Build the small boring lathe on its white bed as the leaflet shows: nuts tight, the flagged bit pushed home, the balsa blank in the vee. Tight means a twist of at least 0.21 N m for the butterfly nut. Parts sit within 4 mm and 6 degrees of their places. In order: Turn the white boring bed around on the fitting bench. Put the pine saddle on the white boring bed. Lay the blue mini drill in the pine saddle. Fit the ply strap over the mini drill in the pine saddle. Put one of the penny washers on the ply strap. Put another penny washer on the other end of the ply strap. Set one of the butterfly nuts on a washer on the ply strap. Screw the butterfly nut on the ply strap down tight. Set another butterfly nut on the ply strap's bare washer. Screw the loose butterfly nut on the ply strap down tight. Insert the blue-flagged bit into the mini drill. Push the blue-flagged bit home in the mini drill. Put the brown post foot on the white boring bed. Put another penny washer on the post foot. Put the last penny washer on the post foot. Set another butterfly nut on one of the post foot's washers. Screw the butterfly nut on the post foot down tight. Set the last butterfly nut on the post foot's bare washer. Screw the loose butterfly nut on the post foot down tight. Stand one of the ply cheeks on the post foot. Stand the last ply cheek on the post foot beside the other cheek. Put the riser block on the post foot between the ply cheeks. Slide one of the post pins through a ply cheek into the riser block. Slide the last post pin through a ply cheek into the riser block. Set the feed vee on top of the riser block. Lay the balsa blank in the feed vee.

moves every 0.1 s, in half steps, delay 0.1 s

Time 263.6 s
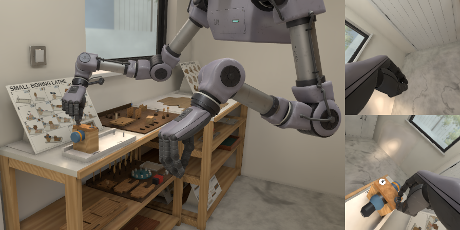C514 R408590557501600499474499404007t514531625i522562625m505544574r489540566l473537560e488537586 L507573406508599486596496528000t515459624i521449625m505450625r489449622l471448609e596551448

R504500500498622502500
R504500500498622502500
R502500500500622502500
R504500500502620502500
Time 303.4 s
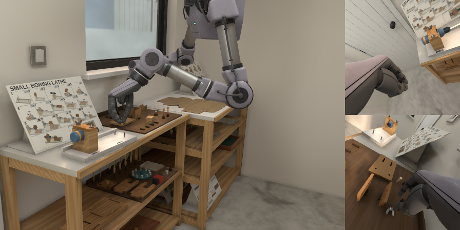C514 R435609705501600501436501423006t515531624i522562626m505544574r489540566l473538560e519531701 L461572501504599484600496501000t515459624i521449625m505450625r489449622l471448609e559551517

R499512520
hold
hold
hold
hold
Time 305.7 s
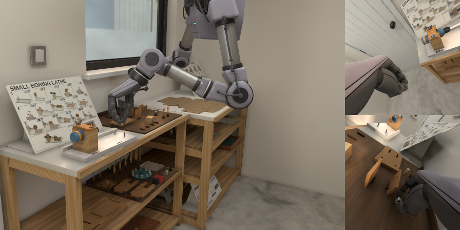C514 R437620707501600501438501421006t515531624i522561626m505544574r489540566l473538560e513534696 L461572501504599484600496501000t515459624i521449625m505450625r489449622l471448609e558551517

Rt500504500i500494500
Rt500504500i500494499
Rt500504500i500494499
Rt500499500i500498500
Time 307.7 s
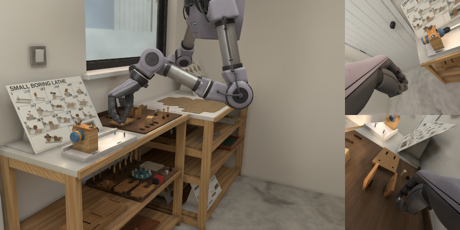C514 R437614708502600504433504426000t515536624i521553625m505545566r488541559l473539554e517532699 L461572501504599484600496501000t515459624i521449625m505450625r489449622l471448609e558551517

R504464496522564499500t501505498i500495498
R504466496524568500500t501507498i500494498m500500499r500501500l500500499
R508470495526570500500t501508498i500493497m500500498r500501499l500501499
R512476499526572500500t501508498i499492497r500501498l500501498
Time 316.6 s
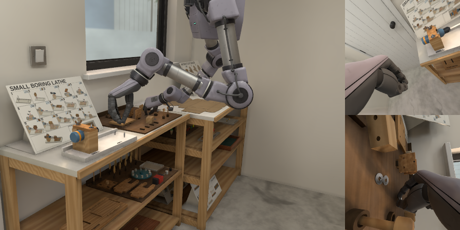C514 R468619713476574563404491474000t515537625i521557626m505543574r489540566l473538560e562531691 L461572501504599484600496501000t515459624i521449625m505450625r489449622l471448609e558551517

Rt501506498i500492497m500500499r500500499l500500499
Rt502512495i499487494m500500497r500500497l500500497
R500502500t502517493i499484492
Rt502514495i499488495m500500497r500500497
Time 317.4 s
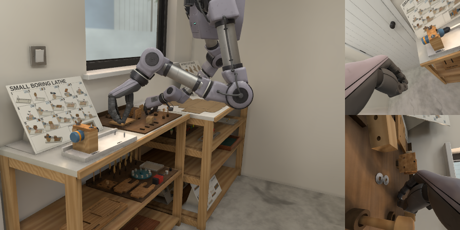C514 R468620713476574563404491474000t514538624i521554625m505544569r489540561l473538555e562531691 L461572501504599484600496501000t515459624i521449625m505450625r489449622l471448609e558551517

Rt503510497i499492497m500500497l500501498
R500496500t503508498i500494498m500500497r500501498l500501498
R500490500t503509497i499493497r500501498l500501498
R498482500t503507498i500494498m500501498
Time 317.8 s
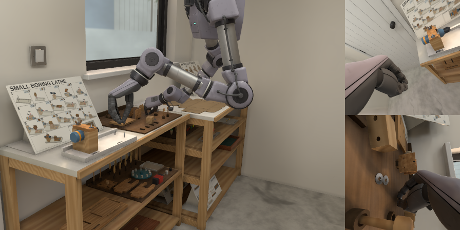C514 R469619713476574563404491474000t514538624i521555626m505544565r488541558l473539553e562531691 L461572501504599484600496501000t515459624i521449625m505450625r489449622l471448609e558551517

R496474498498502500500r500501499l500501499
R483462487487510509500i499493497
R466450474473518518500
R450442463463526524500
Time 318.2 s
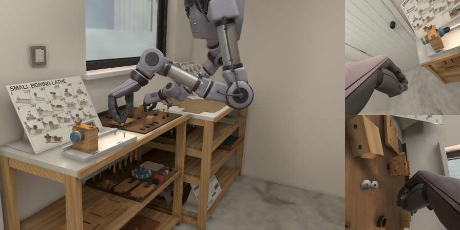C514 R466613711476577559403486479000t515539624i521555626m505545564r488542557l472540552e564529692 L461572501504599484600496501000t515459624i521449625m505450625r489449622l471448609e558551517

R441436456458532529500
R433438448456534531500t502508497i499491497
R430446446458534531500t502510497i499490496
R430458446458532531500t502508497i499491497m500500499r500501499
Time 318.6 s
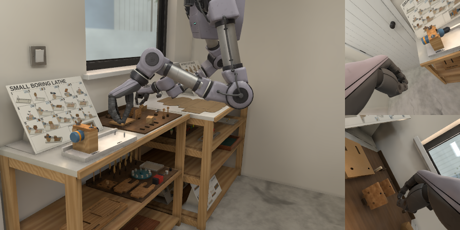C514 R453600701470587540407465508000t515539624i521555625m505545564r488542557l472540552e564532688 L461573501504599484600496501000t515459624i521449625m505450625r489449622l471448609e558551517

R433470448460530529500t502507498i499493497
R443482456467526524500m500500501
R456490463475520518500m500500501r500499501
R475496480487510511500
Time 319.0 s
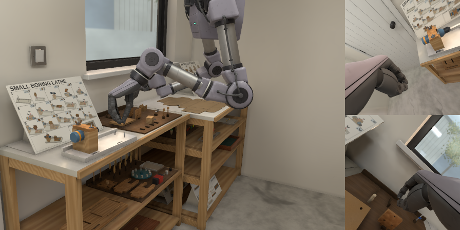C514 R441595691461589524418455535000t515538624i521555625m505545563r488543556l472540552e558542676 L461572501504599484600496501000t515459624i521449625m505450625r489449622l471448609e558551517

hold
hold
hold
B500501501
B497505508
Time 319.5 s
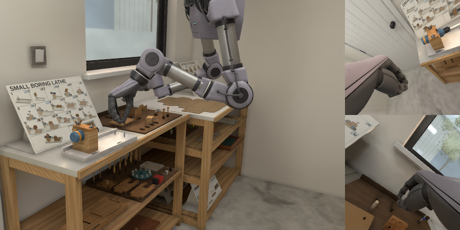C514 R438595688458588521422453541000t515538624i521555625m505545564r488542557l472540552e556544673 L461572501504599484600496501000t515459624i521449625m505450625r489449622l471448609e558551517

B492513521
B486522536
R502502496 B481531550
B476537561
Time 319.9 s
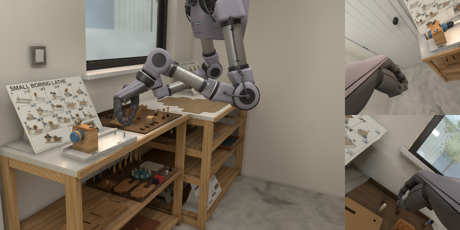C514 R435595678457588519420453536000t515538624i521555625m505545564r488542557l472540552e554544669 L469572492505599484600496507000t515459624i521449625m505450625r489449622l471448609e565551514

B473541568
B470544574
B470545575
B471544573
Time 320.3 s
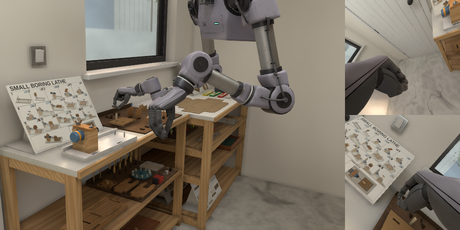C514 R433595640454588510414453520000t515538624i521555625m505545564r488542557l472540552e551544654 L501572464508599486597496526000t515459624i521449625m505450625r489449622l471448609e592551504

B474539566
Rt503508498 B477534558
Rt503507498 B482528546
Rt502508498 B487521534
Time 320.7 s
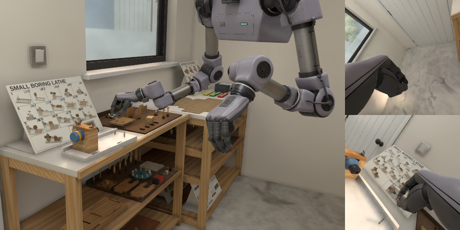C514 R437595602453588501412453503000t515538624i521555625m505545564r488542557l472540552e551544638 L540572443510599487590496544000t515459624i521449625m505450625r489449622l471448609e621550499

Rt502507498i499493498 B493512519
hold
hold
hold
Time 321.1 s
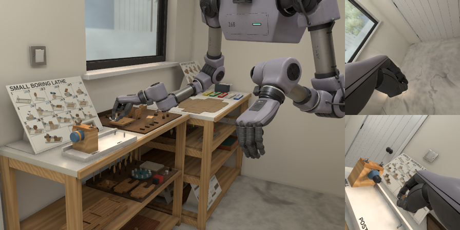C514 R441595589453588498412453497000t515538624i521555626m505545564r488542557l472540552e551544633 L553572437511599488586496550000t515459624i521449625m505450625r489449622l471448609e630551499

hold
hold
hold
R495494482488504501500
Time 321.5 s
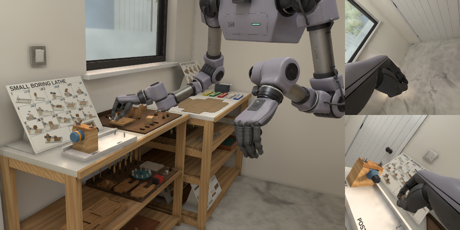C514 R440595590453588498412453497000t515538624i521555626m505545564r488542557l472540552e551544634 L553572438511599488586496550000t515459624i521449625m505450625r489449622l471448609e630551499

R488490463476510500500
R478484439462516498500
R475480427452520499500
R473478420448522499500
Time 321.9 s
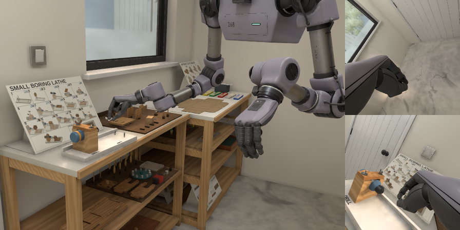C514 R437592580453587483412455514000t515538624i521555626m505545564r488542557l472540552e551548627 L553572438511599488586496550000t515459624i521449625m505450625r489449622l471448609e630551499

R473478416446522499500t502508497i499492497
R470478414444522500500i499493497
R473480416446522499500t502507498
R477482425454520499500t502508498i499492497
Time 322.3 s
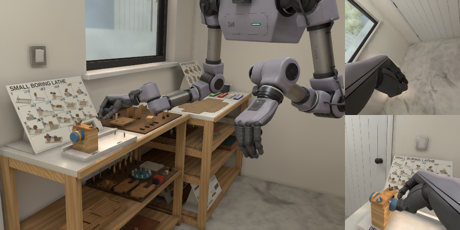C514 R431587561448575459417467544000t515539624i521555626m505545564r488542557l472540552e548553610 L553572438511599488586496550000t515459624i521449625m505450625r489449622l471448609e630551500

R482488437462516498500
R487502457484510501500
R494514476504504502500
R499512492508502501500t502507498i499493498
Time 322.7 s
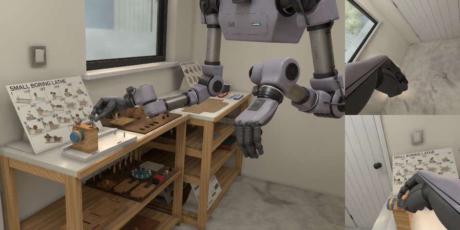C514 R428585550444566450422478558000t515539624i521555626m505545564r488542557l472540552e545555597 L553572437511599488586496550000t515459624i521449625m505450625r489449622l471448609e630551500

R500504498
Ri499493497
hold
hold
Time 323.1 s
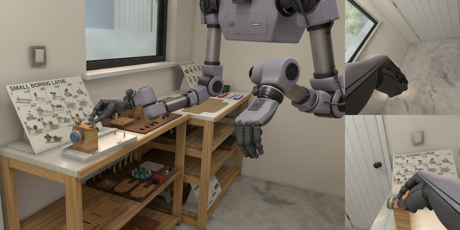C514 R427587549443567453422475558000t515539624i521555626m505545564r488542557l472540552e545555596 L553572438511599488586496550000t515459624i521449625m505450625r489449622l471448609e630551499

hold
R500500502
hold
R498500502
hold
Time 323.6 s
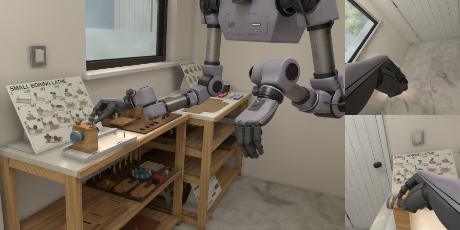C514 R428587549443567453422475558000t515539624i521555625m505545564r488542557l472540552e545555596 L553572438511599488586496550000t515459624i521449625m505450625r489449622l471448609e630551499

hold
hold
R500502500502500498500
R502506498502500496500
R502508496502500496500
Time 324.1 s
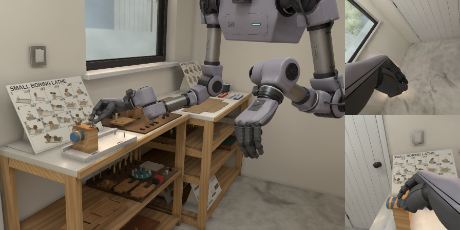C514 R427587549443568453422475558000t515539624i521555625m505545564r488542557l472540552e544555596 L553572438511599488586496550000t515459624i521449625m505450625r489449622l471448609e630551499

R500508498
R500508500
R500510500
R500510500
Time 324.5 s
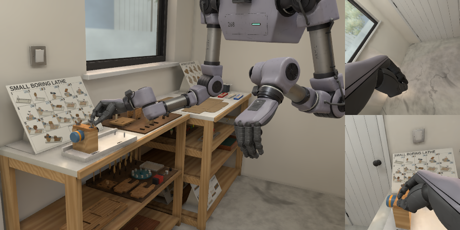C514 R427589549445569453422476558000t515539624i521555625m505545564r488542557l472540552e544555595 L553572438511599488586496550000t515459624i521449625m505450625r489449622l471448609e630551499

R500508500
R500506500
hold
R500500500t502508497
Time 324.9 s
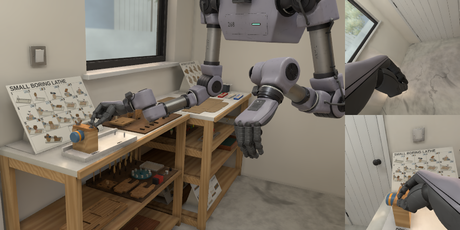C514 R427590549444569453422476558000t515539624i521555625m505545564r488542557l472540552e544555595 L553572438511599488586496550000t515459624i521449625m505450625r489449622l471448609e630551499

Rt502509497i499492497r500501500
Rm500500499r500501499
hold
Rl500501499
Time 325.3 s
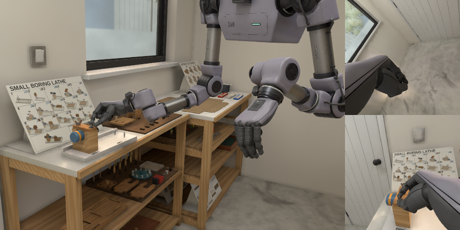C514 R427590549445569453422476558000t515539624i521555625m505545564r488543557l472540552e544555595 L553572438511599488586496550000t515459624i521449625m505450625r489449622l471448609e630551499

hold
R500500502t502506498i500494498
Rt501502500i500498500l500499501
Rt500499500i500501500
hold
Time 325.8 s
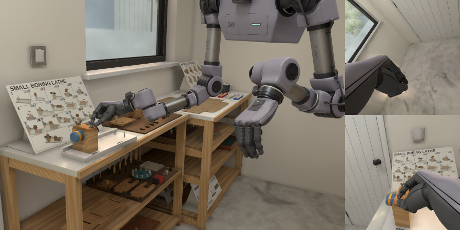C514 R427590549445569453422476558000t515539624i521556626m505545563r488543556l472540551e544555595 L553572438511599488586496550000t515459624i521449625m505450625r489449622l471448609e630551499

Rt500499499i500501499
Ri500501500
Rt500497500i500503500
Rt500495500i500504500m500499504r500499503l500499502
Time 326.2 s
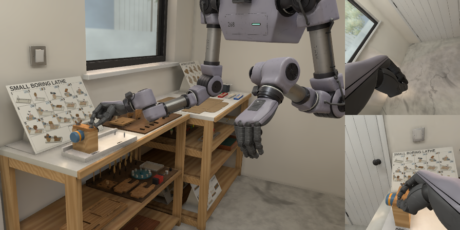C514 R427590549445569453422476558000t514537624i521557625m505545563r488543556l472540552e544555595 L553572438511599488586496550000t515459624i521449625m505450625r489449622l471448609e630551499

Rm500500506r500498506l500499504
Rm500500506r500497507l500499505
R500496500m500500506r500498506l500499505
R504484504502498498500m500499505r500499504
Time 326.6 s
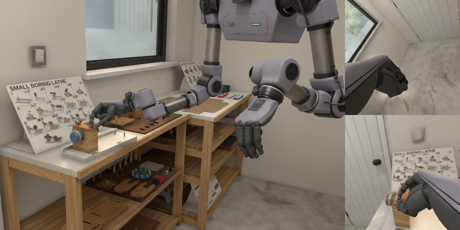C514 R427590549445569453422476558006t514532624i522561625m505544569r489540562l473538556e544555595 L553572438511599488586496550000t515459624i521449625m505450625r489449622l471448609e630551499

R507472510508492495500l500499502
R505466508521478491500m500500502
R500464504533466486500r500500501l500500501
R494468498543456481500
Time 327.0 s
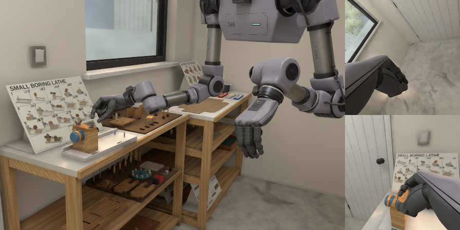C514 R429585550453576455415475547005t514532624i522561625m505543574r489540565l473537559e545555596 L553573438511599488586496550000t515459624i521449625m505450625r489449622l471448609e630551499

R490476495549448479500
R483488491553444477500
R479498489555442476500
R475506490553444477500
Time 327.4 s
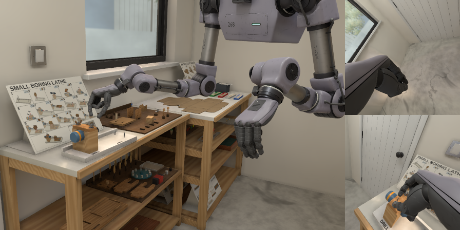C514 R427582550480594473402480504006t514532624i522561625m505544574r489540566l473538560e536555596 L553573438511599488586496550000t515459624i521449625m505450625r489449622l471448609e630551499

R475510490549448479500
R482518493535462484500
R492530497
R500536502504524498500
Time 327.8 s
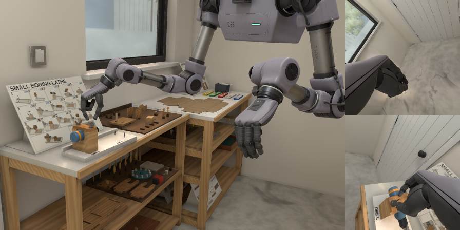C514 R423585549497600498405497469006t514532624i522561625m505544574r489540566l473538560e521552591 L553572437511599488586496550000t515459624i521449625m505450625r489449622l471448609e630551499

R504526500500572500500
R504512498500600500500
R504506498502610500500
R502502500502612502500t501500500i500499500
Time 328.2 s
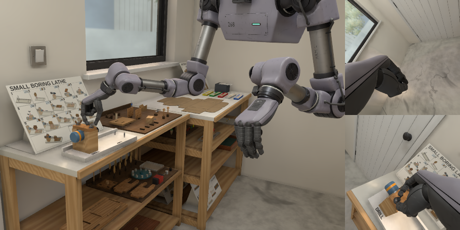C514 R424590549498600499402498520006t514532624i522562625m505544574r489540566l473538560e523552581 L553572437511599488586496550000t515459624i521449625m505450625r489449622l471448609e630551499

R502500498502614502500t501505499i499495498m500500499r500500499l500500499
R502500498502612500500t501509498i499491497m500500497r500500497l500500497
R502500498502610500500t501508498
R502494498502554500500m500500497r500500497
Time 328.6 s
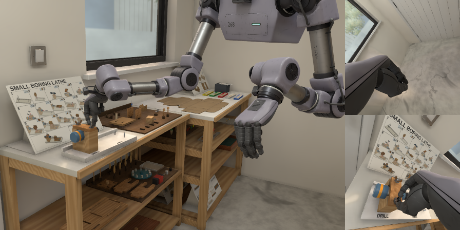C514 R424590549498600501447498584001t514535623i521558624m505544572r489540564l473538558e514545565 L553572438511599488586496550000t515459624i521449625m505450625r489449622l471448609e630551500

R500486500502466500500t502504499i500497499m500500497r500500497l500500498
R500484504502402500500t502502499m500500497l500500498
R498482504500380500500t501498501i500503502m500500497r500501498l500500498
R496482504500378500500t500493502i501507503m500500506r500500505l500500504
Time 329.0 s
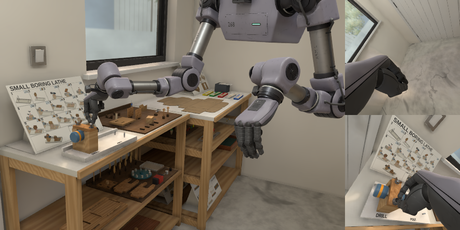C514 R424587549498600501425498567000t516538622i521555623m505544568r489540561l473538555e515546566 L553572438511599488586496550000t515459624i521449625m505450625r489449622l471448609e630551499

R496486504498378502500m500500506
R496490502498378502500
R496494500498378502500i500501500
R496496498498378500500
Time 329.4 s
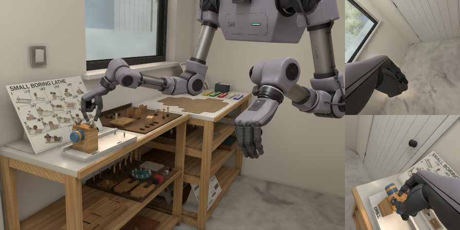C514 R424585549498600500401498485006t515532624i522561626m505544574r489540566l473538559e522552583 L553572438511599488586496550000t515459624i521449625m505450625r489449622l471448609e630551499

R496498498496380500500
R496496498496376500500
R496496498496378498500
R498496498496378498500
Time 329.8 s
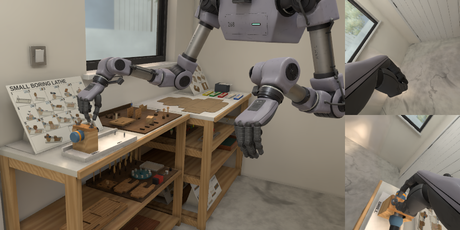C514 R423585549499600499448499415006t515532624i522561626m505544574r489540566l473538559e510548602 L553573438511599488586496550000t515459624i521449625m505450625r489449622l471448609e630551499

R498496496496378498500
R498496496498378498500
R498496496498378498500
R500504496498408498500
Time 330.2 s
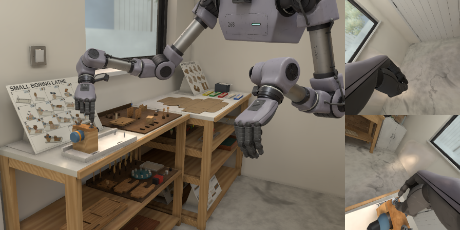C514 R423585549501600499532498405006t515532624i522561626m505544574r489540566l473538559e490537597 L553572438511599488586496550000t515459624i521449625m505450625r489449622l471448609e630551499

R502518496498454498500
R504522500
R502512500
hold
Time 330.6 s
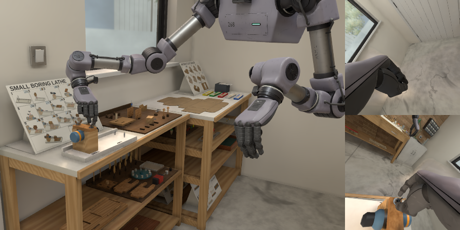C514 R423588548502600498559497419006t515532624i522561626m505544574r489540566l473538559e481529586 L553573438511599488586496550000t515459624i521449625m505450625r489449622l471448609e630551499

hold
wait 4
R500500498
hold
hold
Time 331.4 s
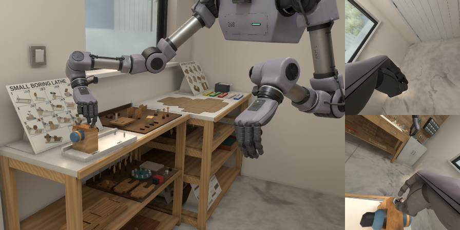C514 R423588548502600498559497419006t515532624i522561626m505544574r489540566l473538559e481529585 L553572438511599488586496550000t515459624i521449625m505450625r489449622l471448609e630551499

hold
R498506502502548500500
R498510504502598500500
R505512508500620500500
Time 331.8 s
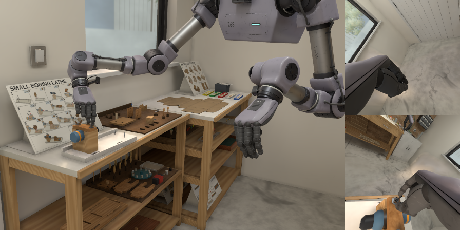C514 R422589548501600499539498408006t515532624i522562626m505544574r489540566l473538559e483532588 L552572437511599488586496550000t515459624i521449625m505450625r489449622l471448609e630551499

R502502504498620502500
R502500502498624502500
R504500502498624502500
R502500502498622502500
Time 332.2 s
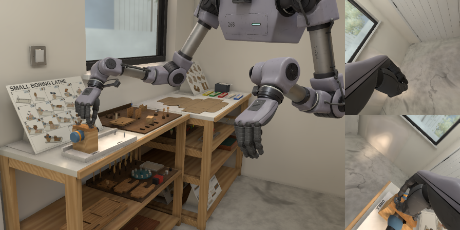C514 R423590549500600499455499411007t515531624i522562626m505544574r489540566l473538559e503545603 L553573438511599488586496550000t515459624i521449625m505450625r489449622l471448609e630551499

R502500502498620502500
R504500500500622502500
R504500500502620502500t500501500
R504500500504622502500
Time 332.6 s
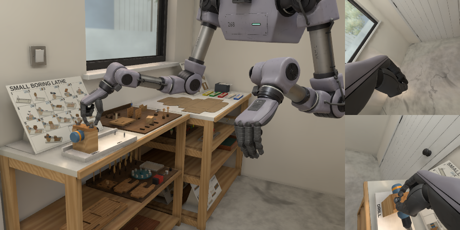C514 R424590549499600498403498477007t515531624i522562626m505544574r489540566l473538559e520552591 L553572438511599488586496550000t515459624i521449625m505450625r489449622l471448609e630551499

R502500498504622502500i500499499
R502500498504622502500t501501500
R502500498504622502500
R502500496502622500500
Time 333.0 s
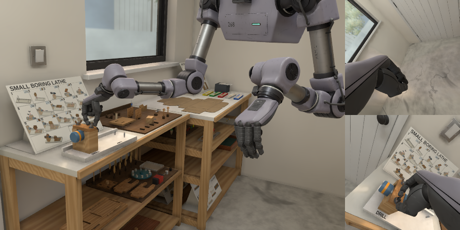C514 R424590549498600500420498560006t515531625i522561625m505544574r489540566l473538559e520549572 L553572438511599488586496550000t515459624i521449625m505450625r489449622l471448609e630551500

R502496496502604500500
R500490500504526500500
R500484502502438500500
R502486506502392498500i500500501
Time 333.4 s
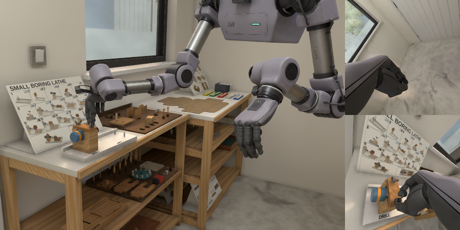C514 R424589548498600502451498587006t515531625i522561625m505544574r489540566l473538559e509542561 L553572437511599488586496550000t515459624i521449625m505450625r489449622l471448609e630551499

R498482504500380500500
R496484504500378500500
R496488504500380502500
R496494502498378502500
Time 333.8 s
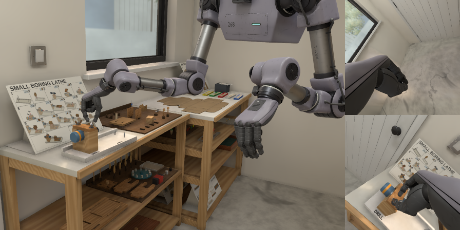C514 R424586549498600501402498519006t515532624i522561626m505544574r489540566l473538559e522550575 L553572437511599488586496550000t515459624i521449625m505450625r489449622l471448609e630551499

R496496500498380500500
R496498498498380500500
R496498498498380498500
R496498498498378498500
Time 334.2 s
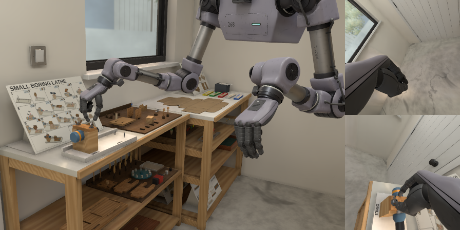C514 R423585549498600500415498447005t515532624i522561626m505544574r489540566l473538559e517551595 L553572438511599488586496550000t515459624i521449625m505450625r489449622l471448609e630551499

R496498498496378498500
R498498498496378498500
R498496498498378496500
R498496496498378496500
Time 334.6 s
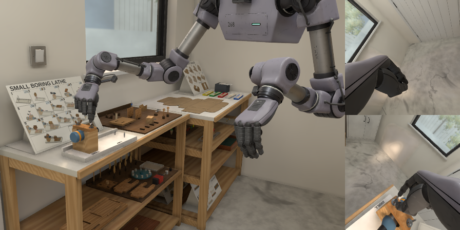C514 R423586549499600499486499401005t515532624i522561626m505544574r489540566l473538559e499542603 L553573438511599488586496550000t515459624i521449625m505450625r489449622l471448609e630551499

R500498494498386496500
R502510496498424498500
R502522498500478498500
R502526504502544498500
